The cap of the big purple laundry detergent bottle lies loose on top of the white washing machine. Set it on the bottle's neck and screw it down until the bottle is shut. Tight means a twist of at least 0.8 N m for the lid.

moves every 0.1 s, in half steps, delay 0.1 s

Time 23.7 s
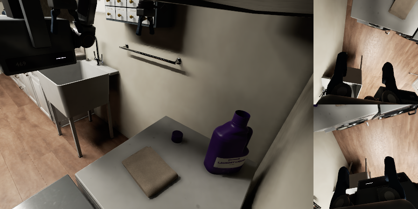C530 R425525402500600500435500424072e361481400 L489527448500600500435500424072e426479472

hold
R500504500 L500504500
R500516500e500516500 L500516500e500516500
R500532500e500534500 L500532500e500534500
R500550500e500548500 L500550500e500548500
R500564500e500552494 L500564500e499554496
R500562500e500554494 L500562500e500554497
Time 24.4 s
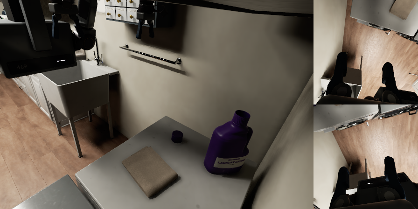C530 R425530402500600500435500424072e361485400 L489532448500600500435500424072e426483472

R500560500e499554496 L500560500e499554499
R500556500e499554499 L500556500e500554500
R500556500e500554500 L500556500e500554500
R500552500e501554501 L500552500e500554500
R500550500e501554501 L500550500e500554500
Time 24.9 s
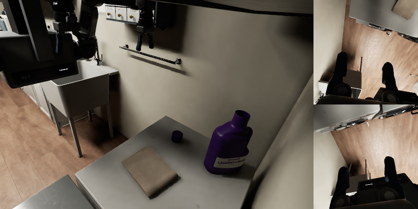C530 R425543402500600500435500424072e361496399 L489545448500600500435500424072e426494472

R500548500e500554503 L500548500e500552503
R500538500e500552508 L500538500e501552504
L500522500
hold
R500502500 L500502500
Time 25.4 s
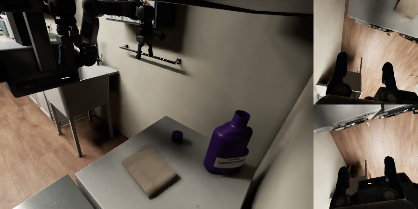C530 R425551402500600500435500424072e361507400 L489554448500600500435500424072e426505472

hold
hold
hold
R511512501500496492500 L493510490500496500500
R524526500499490482500 L483524478500490500500
R544548495497480464500 L466548460500480500500
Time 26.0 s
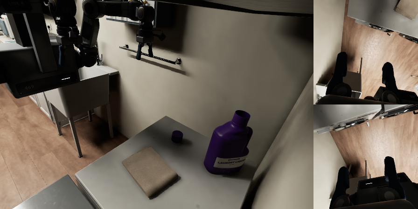C530 R425552402501600500436500423072e361507400 L489554448500600500436500423072e426505472

R563566489495472447500 L450572451500470500500
R583584481492462432500 L437600452500456500500
R596592475489454423500 L428622460500446500500
R599596472485452421500 L426638475500438500500
R599596472484452423500 L427646491500436500500
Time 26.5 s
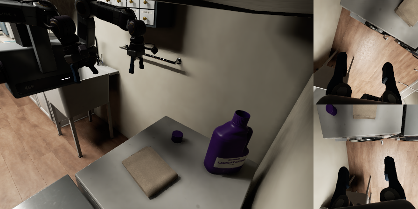C530 R439566398536593499457515411072e361509382 L479571439500600500456500410072e420504466

R596594477479456427500 L435650506500438500500
R594594484479460430500 L440652517500442500500
R594594496479466435500 L449652525499448499500
R593594507480470440500 L453652529499454499500
R588590520481476447500 L463642528499466499500
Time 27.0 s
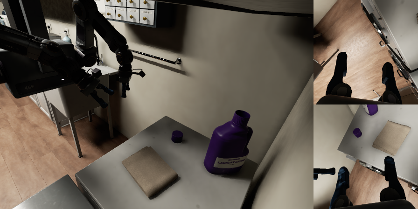C530 R460586394576565506496514401072e371520370 L465603440500600500498500400072e421507460

R581580529484482453500 L470628527500476500500
R561564531488488463500 L482600522
R544548527491492473500 L488572516500494500500
R525528518 L495540510
L498518504
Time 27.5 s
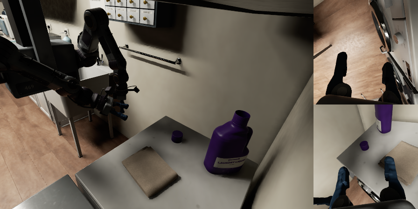C530 R476602399591540511511501401072e386538371 L460628445500600501516501401072e435517452

hold
hold
hold
B502500500
B510502501
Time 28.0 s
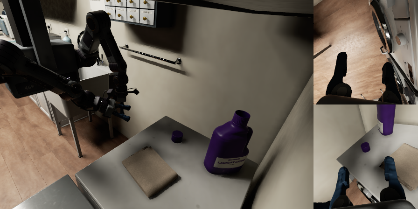C530 R477604400592538511512500401072e387540372 L459630446500600500516500401072e437518451

B520504502
B531506504
B541507505
B550509505
B556510506
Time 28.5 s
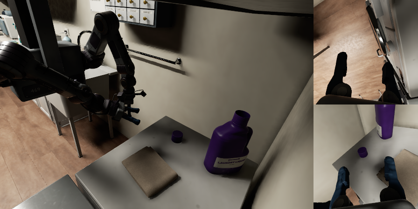C530 R490604394592538512513500401072e399540366 L472630439500600500517500401072e447518446

B561511507
B565512507
B568513507
B568513507
B565512507
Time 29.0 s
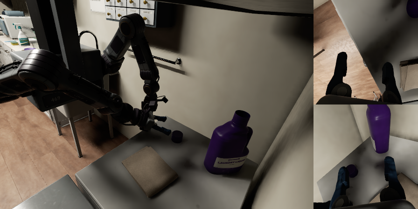C530 R522604380592538514515500401072e430540350 L503630425500600500520500402072e477518431

B562511507
B557510507
B550509506
B542508505
B533506503
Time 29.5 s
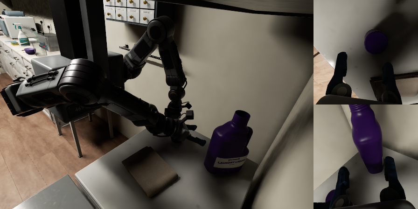C530 R551604368591537517518500402072e461540336 L531630413500600500522500402072e505518418

B523504502
B512502501
hold
hold
hold
